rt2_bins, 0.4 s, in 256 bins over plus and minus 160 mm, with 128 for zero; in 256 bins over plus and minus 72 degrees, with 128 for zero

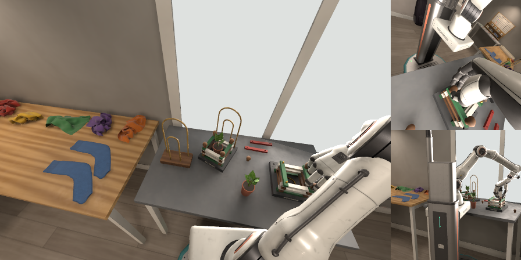R 362 -363 143, -1 0 -100, -39 92 1, 14, tips 18 54 176, 35 89 178, 8 89 177, -13 57 83, -30 58 74. Base. Camera 23 158 792, 71 3 -70, 4 -100 0

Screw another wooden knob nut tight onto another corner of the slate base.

0 128 128 128 128 128 128 219 124 111 133 130 137 130 128 137 131 128 128 130 128 128 129 128 128 128
